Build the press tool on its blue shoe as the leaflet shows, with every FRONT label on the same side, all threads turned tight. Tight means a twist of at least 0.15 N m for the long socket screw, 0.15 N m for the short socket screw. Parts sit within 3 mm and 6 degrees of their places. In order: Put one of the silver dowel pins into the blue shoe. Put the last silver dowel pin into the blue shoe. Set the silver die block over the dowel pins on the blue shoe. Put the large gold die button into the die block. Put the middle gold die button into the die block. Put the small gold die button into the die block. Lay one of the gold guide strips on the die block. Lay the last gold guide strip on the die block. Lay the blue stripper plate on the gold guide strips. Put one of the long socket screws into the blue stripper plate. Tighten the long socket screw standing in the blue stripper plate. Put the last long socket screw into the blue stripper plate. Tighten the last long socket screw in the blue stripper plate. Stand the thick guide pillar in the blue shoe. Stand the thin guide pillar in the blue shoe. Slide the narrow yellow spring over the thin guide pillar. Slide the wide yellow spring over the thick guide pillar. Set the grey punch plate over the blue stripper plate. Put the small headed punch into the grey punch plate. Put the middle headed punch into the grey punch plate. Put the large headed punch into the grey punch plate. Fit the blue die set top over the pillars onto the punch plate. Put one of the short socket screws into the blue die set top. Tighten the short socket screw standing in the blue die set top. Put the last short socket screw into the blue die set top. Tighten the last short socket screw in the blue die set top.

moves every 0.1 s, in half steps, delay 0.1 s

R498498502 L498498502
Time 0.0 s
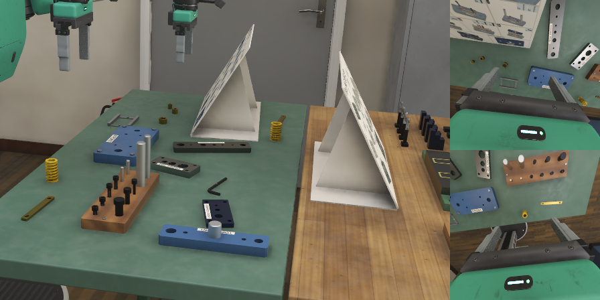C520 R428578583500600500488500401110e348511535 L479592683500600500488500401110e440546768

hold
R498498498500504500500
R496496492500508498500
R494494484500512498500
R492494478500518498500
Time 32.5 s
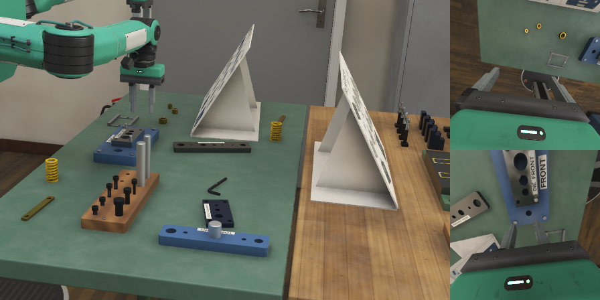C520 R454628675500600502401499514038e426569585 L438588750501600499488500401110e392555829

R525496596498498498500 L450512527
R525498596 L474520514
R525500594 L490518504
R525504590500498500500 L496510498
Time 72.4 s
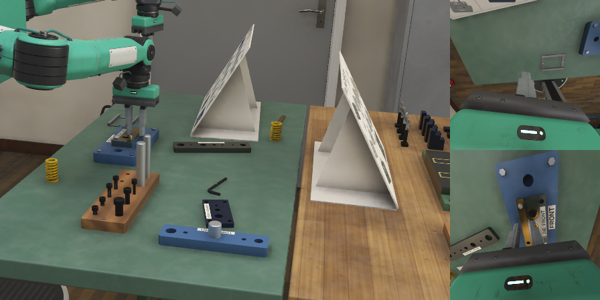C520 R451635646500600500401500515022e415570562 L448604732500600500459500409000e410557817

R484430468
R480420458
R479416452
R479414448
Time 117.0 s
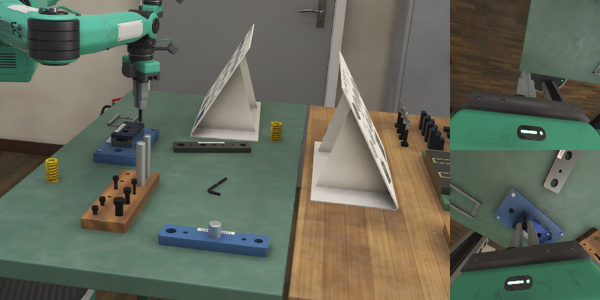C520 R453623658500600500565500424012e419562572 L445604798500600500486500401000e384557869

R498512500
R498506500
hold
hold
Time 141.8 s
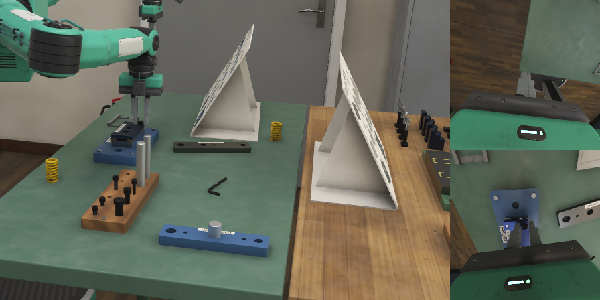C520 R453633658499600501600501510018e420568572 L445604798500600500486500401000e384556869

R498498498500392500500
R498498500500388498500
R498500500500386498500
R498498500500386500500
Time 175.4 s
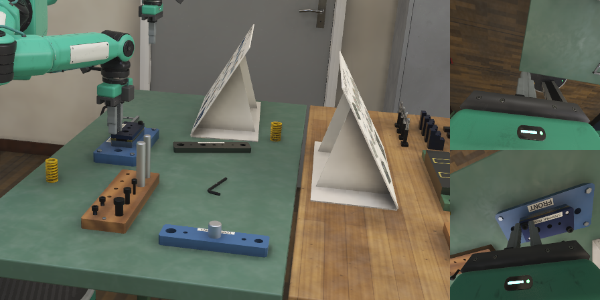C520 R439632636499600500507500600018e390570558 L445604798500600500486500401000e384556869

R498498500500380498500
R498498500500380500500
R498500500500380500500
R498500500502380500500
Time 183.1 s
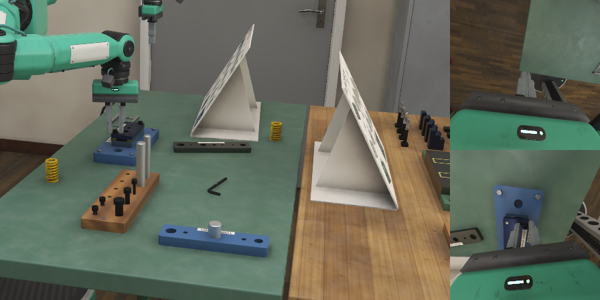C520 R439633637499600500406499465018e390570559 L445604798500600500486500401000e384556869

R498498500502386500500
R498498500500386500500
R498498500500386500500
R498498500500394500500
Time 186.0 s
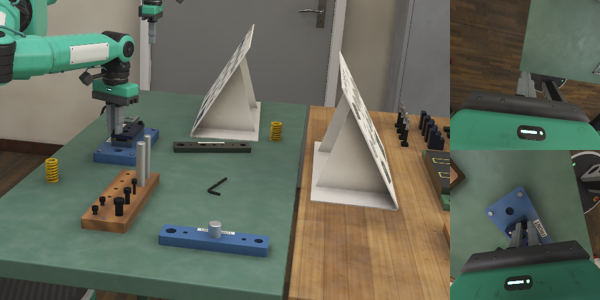C520 R439633636499600500425499566012e390570558 L445604798500600500486500401000e384556869

R500500500498614500500
R500500500498614500500
R500500500500614500500
R498500500500614500500
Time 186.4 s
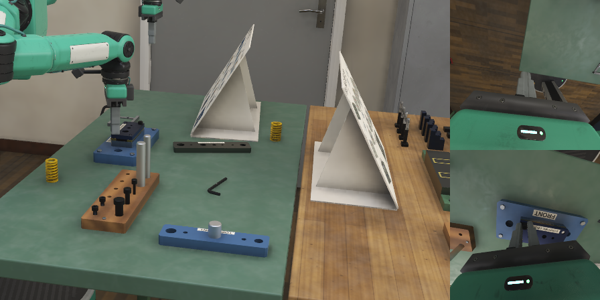C520 R439633637499600500497500600012e390570558 L445604798500600500486500401000e384556869

R498500500500616500500
R498500500498614500500
R498500500498614500500
R498500502500616500500
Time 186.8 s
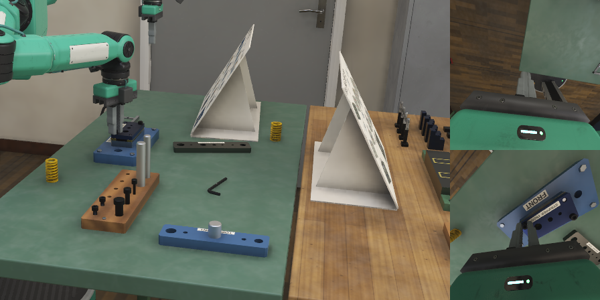C520 R439633636499600500572501570012e390570558 L445604798500600500486500401000e384556869

R498500502500616500500
R498498500500608500500
R498498500500596500500
R498498500500570500500
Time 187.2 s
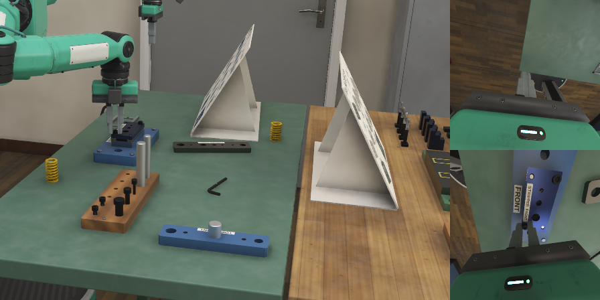C520 R439633636499600500600501497012e390570558 L445604798500600500486500401000e384556869

R500498500500534500500
R500498500500510500510
R500498500500502500506
hold
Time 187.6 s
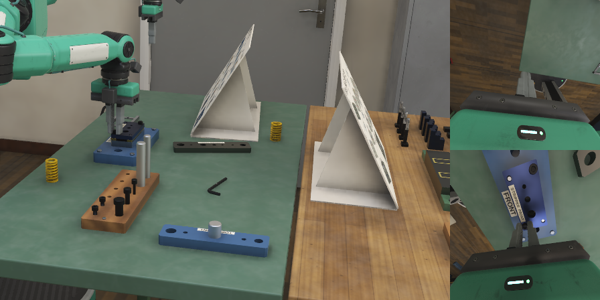C520 R439633636499600500597501474021e390570558 L445604798500600500486500401000e384556869

hold
hold
hold
R496484500e502510500 Le502510500
R496468500
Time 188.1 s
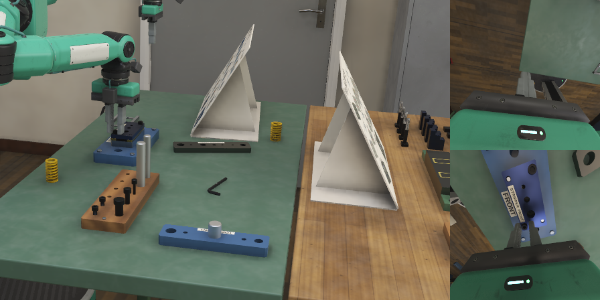C520 R439632636499600500596501474018e390571558 L445604798500600500486500401000e384557869

R498444502
R498426502
R496416500
R496416500
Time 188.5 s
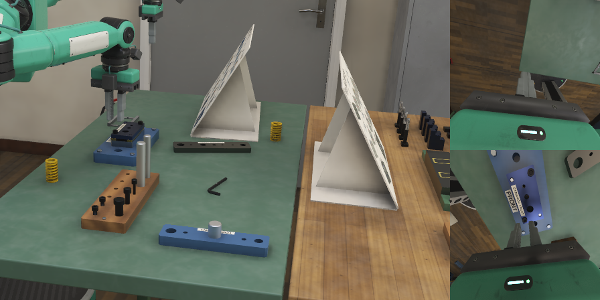C520 R439620636499600500596501474018e390570558 L445604798500600500486500401000e384557869

R498424500
R498438500
R498456500
R498470500
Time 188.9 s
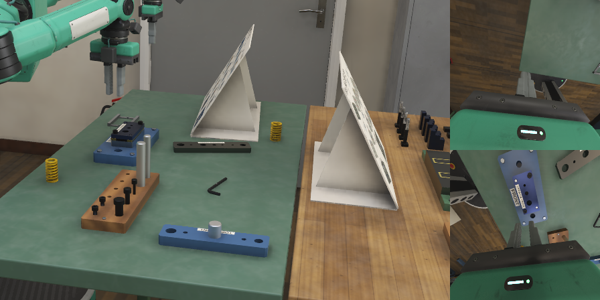C520 R439605636499600500597501474018e392570559 L445604798500600500486500401000e384557869

R498484500
hold
hold
hold
R502498496500498500500
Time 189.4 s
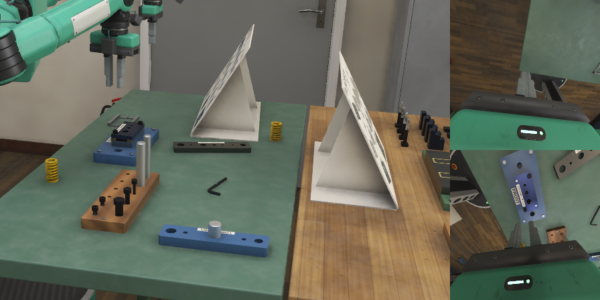C520 R439602636499600500596501474018e393570559 L445604798500600500486500401000e384557869

R514496486498494498500
R528492470498492498500
R542490454500488500500e488486496
R555490437500484500500e482480494 Le502496498
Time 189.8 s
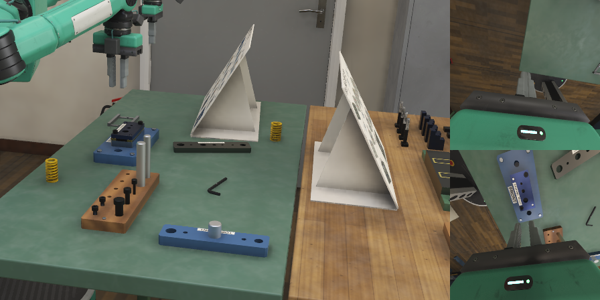C520 R444602632500600500598500478018e391568559 L445604798500600500486500401000e384557869

R561488417498482498500
R561490401498480498500
R555492387498480498500
R547494376500480498500e466494494
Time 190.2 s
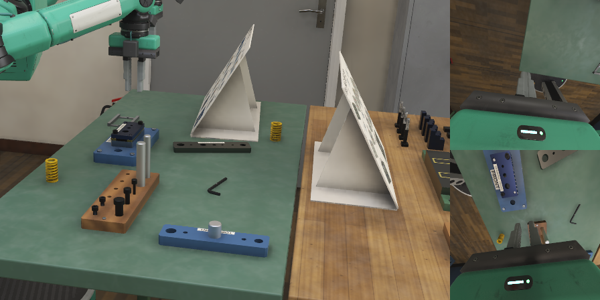C520 R457600614500600499600500492018e385564557 L445604798500600500486500401000e384557869

R535498372500480498500
R523502378500482498500
R513504392498484500500
R505508410498486500500
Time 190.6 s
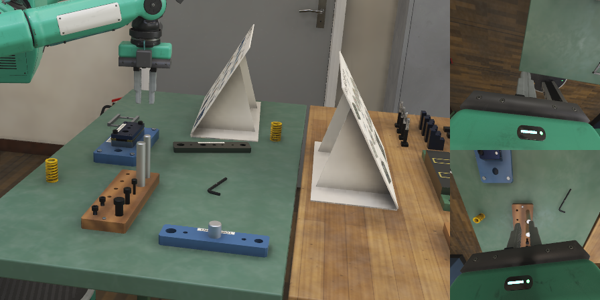C520 R464600588500600500600500506018e378562556 L445604797500600500486500401000e384558869

R499508434500490500500e486502496
R496504462
R498498486
R498498498
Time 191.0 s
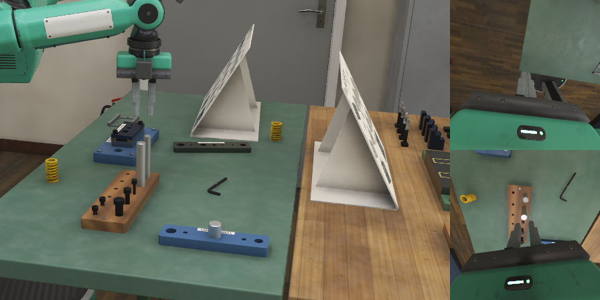C520 R464602575500600500599500512018e375561556 L445604797500600500486500401000e384558869

hold
hold
hold
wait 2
R496498502
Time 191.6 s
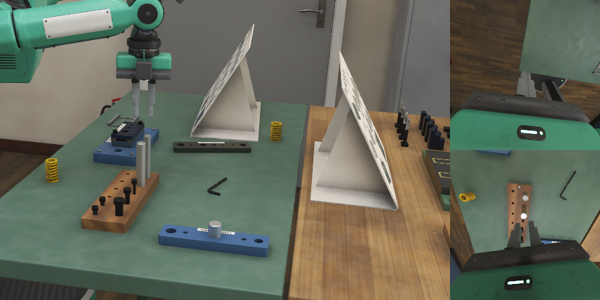C520 R465602575500600500599500511018e375561556 L445604797500600500486500401000e384558869

hold
hold
hold
R494508500500500500515
R492520500
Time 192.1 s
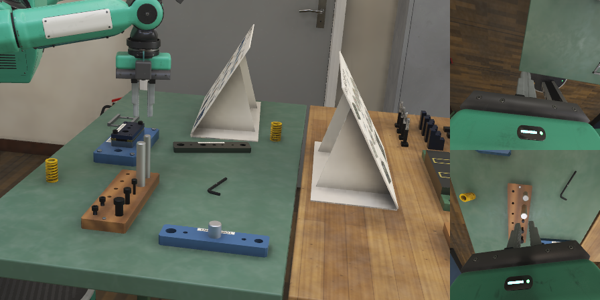C520 R464602575500600500599500511032e374561556 L445604797500600500486500401000e384558869

R492530500
R494534500500500498500
R496528500
R496518500
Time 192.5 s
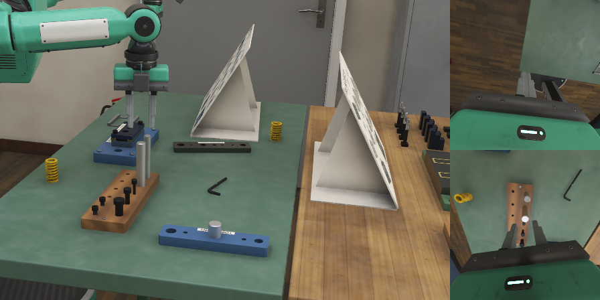C520 R463609575500600500599500511033e372560555 L445604797500600500486500401000e384558869

R496508502
hold
R498498502
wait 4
R498496502
hold
R500496500
hold
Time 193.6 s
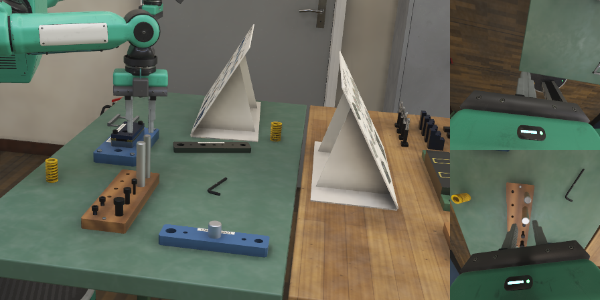C520 R463611575500600500599500511033e372560555 L445604797500600500486500401000e384558869

hold
R498512502
R498526502498502502500
R498532502
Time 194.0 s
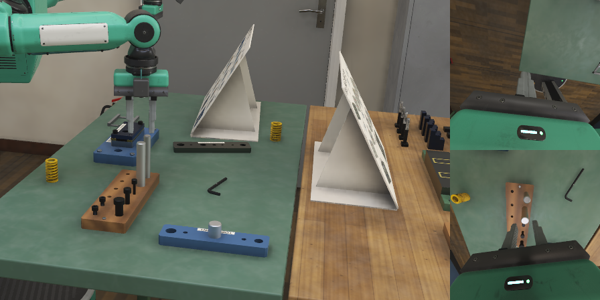C520 R463612575500600500599500511033e373560555 L445604798500600500486500401000e384558869

R498532500
R498532500
R498530502
R498528502
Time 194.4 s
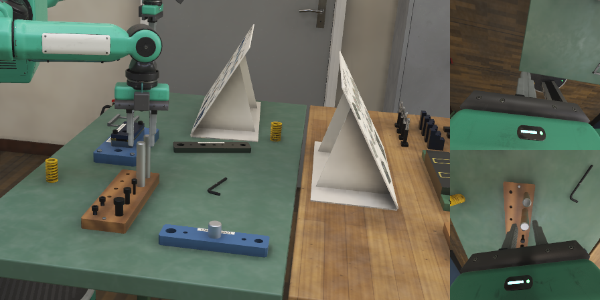C520 R464620575499600499599501510033e373560555 L445604797500600500486500401000e384558869

R498522502
R498512502
hold
hold
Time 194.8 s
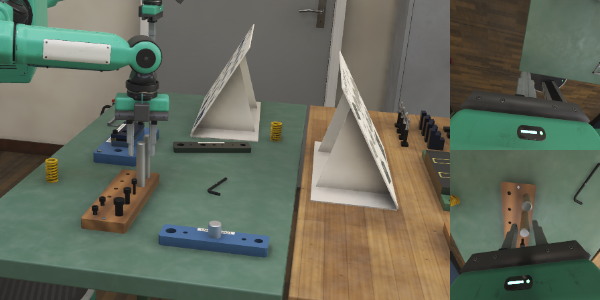C520 R464624575499600499599501511033e373560555 L445604797500600500486500401000e384558869

R496496500500500500467
hold
hold
hold
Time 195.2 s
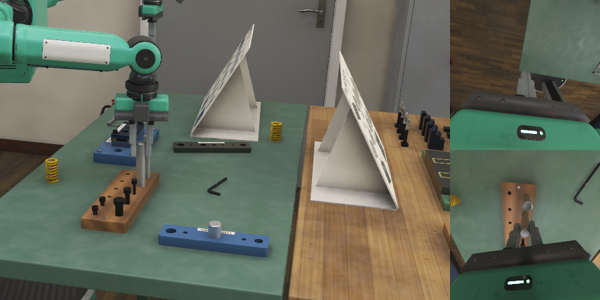C520 R463624575499600499599501511019e373560555 L445604797500600500486500401000e384558869

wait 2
R498482502
R498462502
R488442508
R474434518
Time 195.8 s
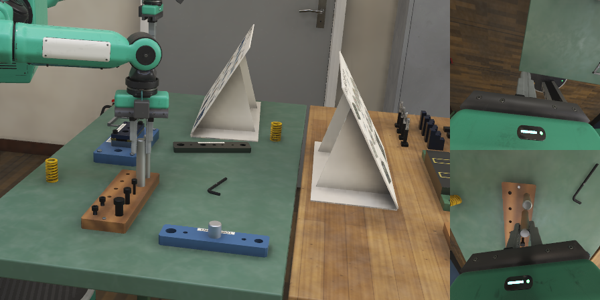C520 R463619575499600499599501511019e372560555 L445604797500600500486500401000e384558869

R450450535
R429474553e450480499
R423488569e452482501
R429492577e462486502
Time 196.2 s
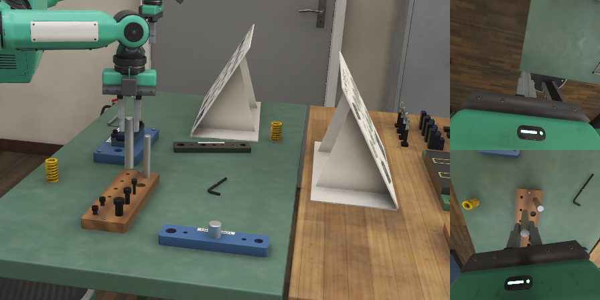C520 R452611583500600499599500510019e363555555 L445604797500600500486500401000e384558869

R441492587e480494500
R455492596e504504498
R473492600e534516496
R487494602e562530497
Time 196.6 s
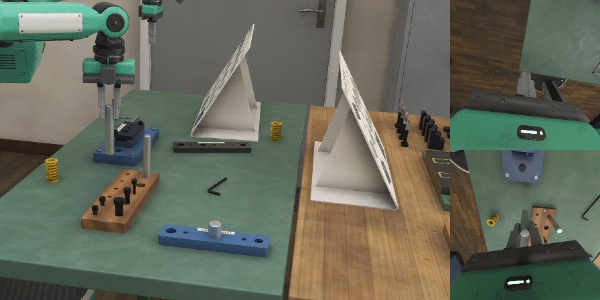C520 R441610602500600499599500510019e362555555 L445604798500600500486500401000e384558869

R501494602
R511496596
R513514574
R507532548
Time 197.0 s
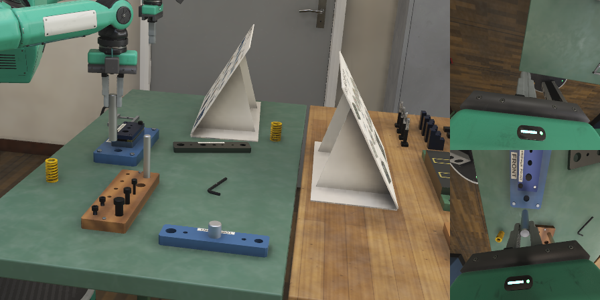C520 R442610622499600499599501510019e380564556 L445604798500600500486500401000e384558869

R502534524
R498526508
R498514502500500498500
hold
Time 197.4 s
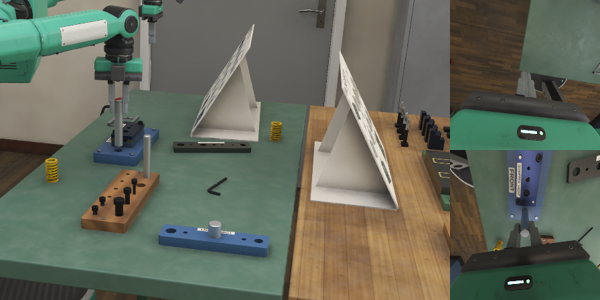C520 R443617626499600499599501510019e383565557 L445604797500600500486500401000e384558869

hold
R498496500
hold
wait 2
R496504500
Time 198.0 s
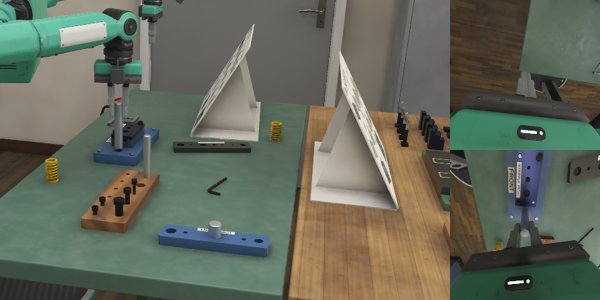C520 R443618626500600499599500511019e382565557 L445604798500600500486500401000e384558869

R496512500500498500500
R496520500
R496522502
R498522502
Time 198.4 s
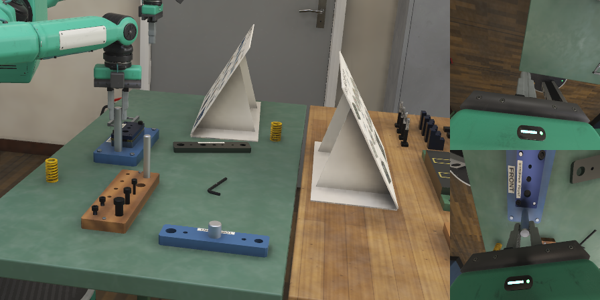C520 R443622626500600499599500511019e382565557 L445604798500600500486500401000e384558869

R498516500
R498506500
hold
hold
hold
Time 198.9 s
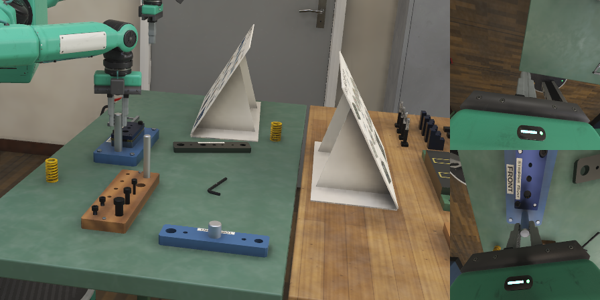C520 R443624626500600499599500511019e382565557 L445604798500600500486500401000e384558869

R498500500500500500510
R498500500500500500509
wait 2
R498496502
R498482502
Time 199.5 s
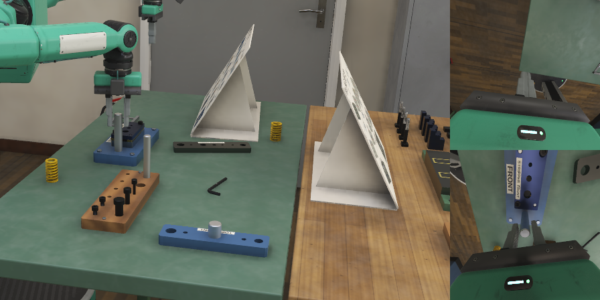C520 R443624626500600499599500511028e382565557 L445604798500600500486500401000e384558869

R498466500
R498448500
R500440494
R514444470
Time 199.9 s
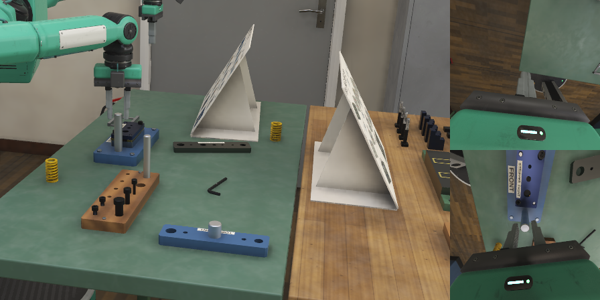C520 R443616626500600499599500511028e382565556 L445604798500600500486500401000e384558869

R531452444
R541466424
R547476414
R549482413
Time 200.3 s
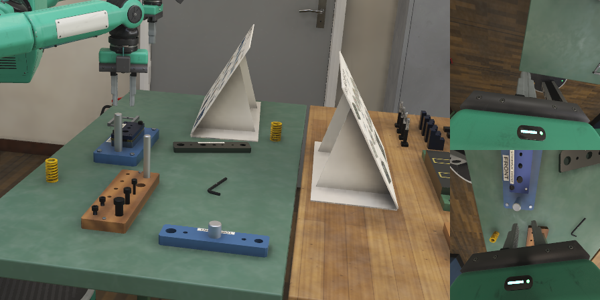C520 R450608614499600500599501511028e378562556 L445604798500600500486500401000e384558869

R549482413
R547482414
R543486420
R535506436
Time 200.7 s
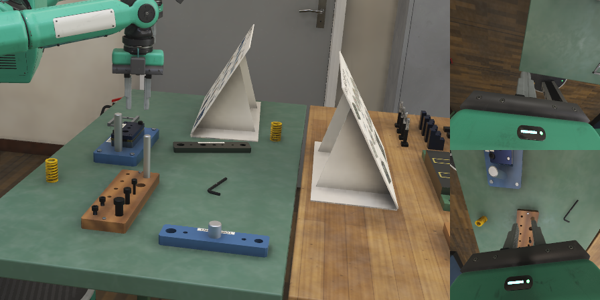C520 R461604595499600500599501511028e378562556 L445604798500600500486500401000e384558869

R522526456
R510532480
R502526496
R498514502
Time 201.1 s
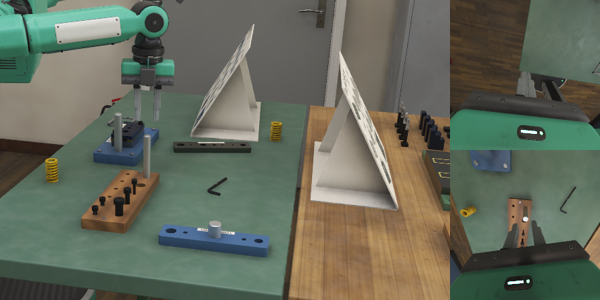C520 R465609587499600500599501511028e378562556 L445604797500600500486500401000e384558869

hold
hold
hold
hold
R498512500
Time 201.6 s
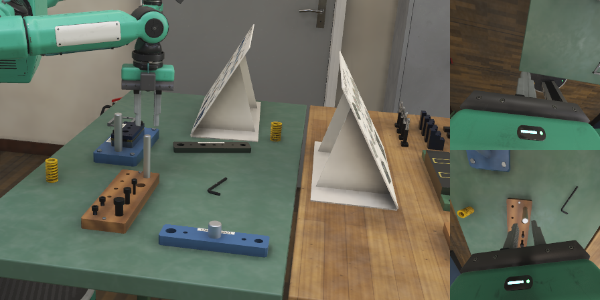C520 R465611587500600499599501511028e378562556 L445604798500600500486500401000e384558869

R498526500500502500500
R498534502
R498532502
R498532502
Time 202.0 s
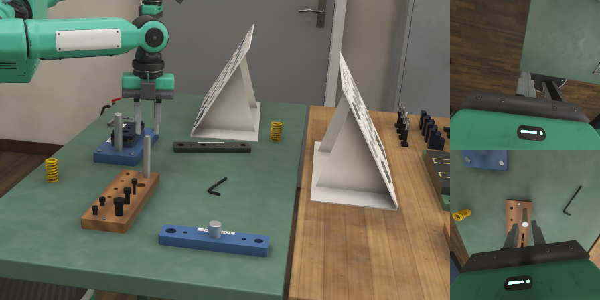C520 R465617587499600499599501511028e378562556 L445604797500600500486500401000e384558869

R498530502500500498500
R496528500
R498522500
R498510502
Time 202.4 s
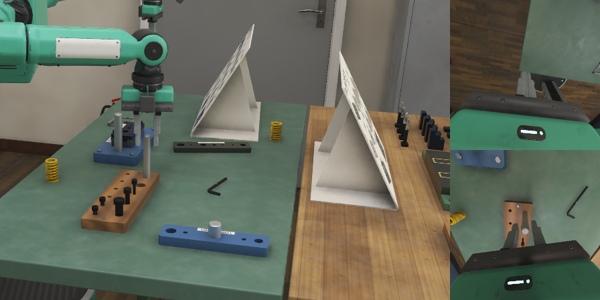C520 R465623587500600499599500510028e378562556 L445604797500600500486500401000e384558869

R498502502
hold
R498498502500500500472
hold
hold
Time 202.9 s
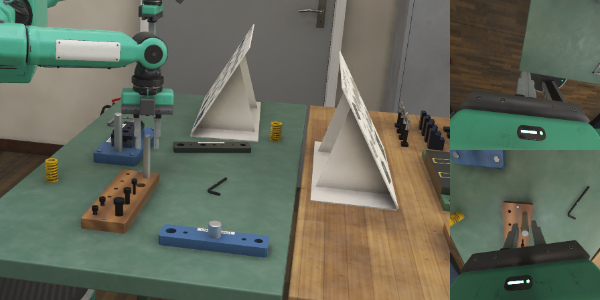C520 R465624587500600499599500511016e378562556 L445604798500600500486500401000e384558869

hold
hold
hold
R498480500
R496460502
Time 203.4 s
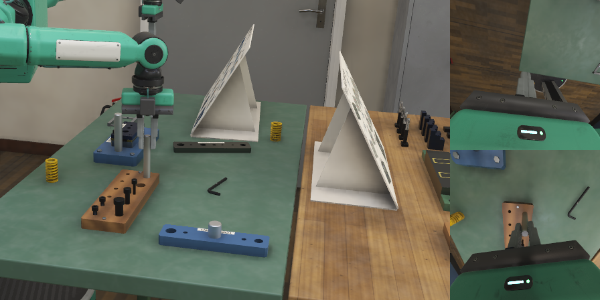C520 R465623587500600499599500511015e378562556 L445604797500600500486500401000e384558869

R494436514500498500500
R492426530500494500500
R487438560500488500500
R481460588500484500500
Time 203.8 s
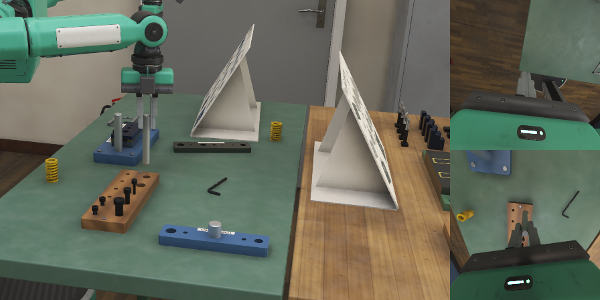C520 R464610594500600500599500515015e379563556 L445604797500600500486500401000e384558869

R477476604500482500500
R477482606500480500500
R477484606500480500500
R477484606502480500500e568528517
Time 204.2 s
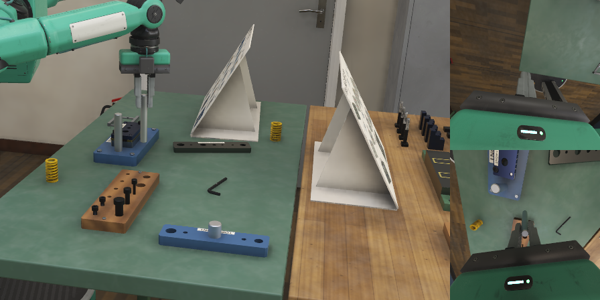C520 R460606616500600499596500529015e389568558 L445604798500600500486500401000e384558869

R477484606502480500500e572526523
R477484606500480500500e582526529
R477486606500480500500
R477484606500480500500
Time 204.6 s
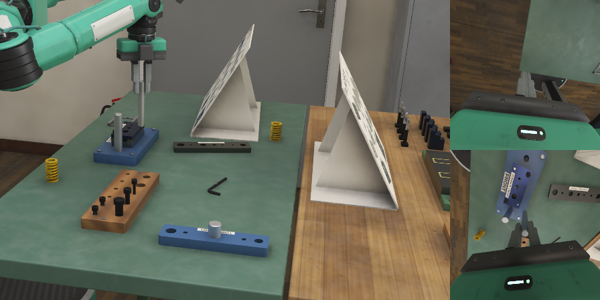C520 R455604638500600499591500542015e405574564 L445604798500600500486500401000e384558869

R477484606502480502500e595516553
R477492606502480502500e591494557
R479514598500482500500e577488551
R481536584500484500500
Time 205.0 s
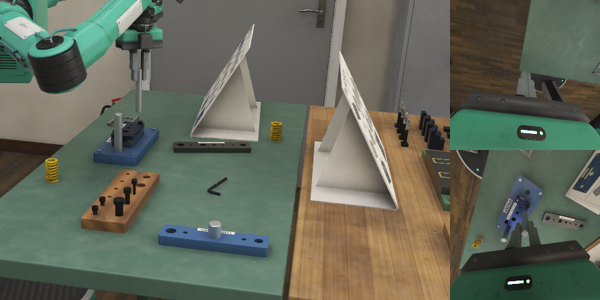C520 R451603660500600500584501555015e424574575 L445604798500600500486500401000e384558869

R485554558502490500500
R492562530502494500500
R496550510
R496534502
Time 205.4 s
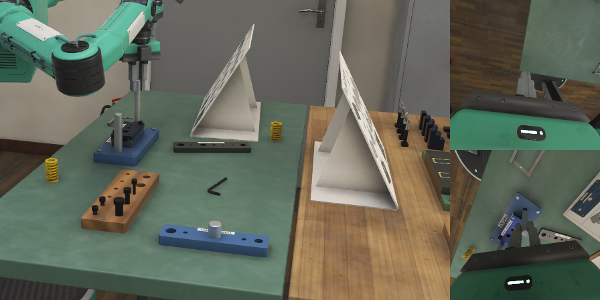C520 R449615668499600500581501559015e429580580 L445604798500600500486500401000e384557869

R498516500
hold
hold
hold
hold
